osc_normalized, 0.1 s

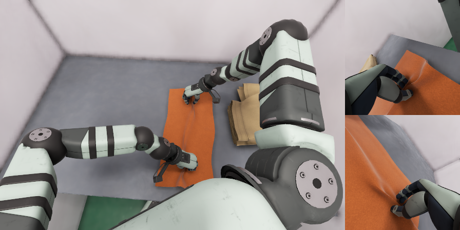R 487 -306 835, 0 1 -100, 51 86 1, 17, tips 13 20 105, 18 50 106, 4 49 106, -11 44 102. L 221 -144 835, 1 -1 -100, 52 85 -1, 15, tips 12 -23 105, 17 -51 105, 3 -50 105, -11 -44 102. Base. Head -26 60. Camera 112 -30 1510, 45 -22 -87, -44 -90 0

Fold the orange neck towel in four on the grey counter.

[0.003, -0.002, 0.006, 0.000, 0.000, 0.000, 0.99, 0.000, -0.022, -0.005, 0.000, -0.014, -0.005, 0.000, -0.017, -0.004, 0.000, -0.015, 0.000, -0.001, -0.004, 0.009, 0.000, 0.000, 0.000, 1.00, 0.000, -0.015, -0.006, 0.006, 0.013, 0.000, 0.000, 0.006, -0.005, -0.001, 0.019, -0.002, 0.000, 0.000, 0.000, 0.000, 0.000]
